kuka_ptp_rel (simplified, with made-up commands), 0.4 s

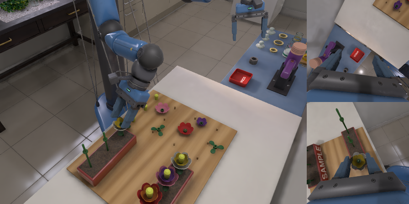R joints 24 12 97 -35 -100 -109, 438 -510 143, -14 -56 -82, -97 24 0, 47. L joints -17 33 91 0 -106 131, 632 42 253, 29 -10 -95, -89 -40 -23, 94. Torso joints 742. Base. Camera 807 -846 711, -41 58 -71, 81 58 0

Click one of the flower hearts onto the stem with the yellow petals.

R: PTP_REL {A1 -0.56, A2 -0.86, A3 3.52, A4 -0.01, A5 -1.41, A6 -2.67}
R: GRIP(54.1)
L: PTP_REL {A1 0.02, A2 -0.04, A3 0.10, A4 0.02, A5 -0.04, A6 -0.01}
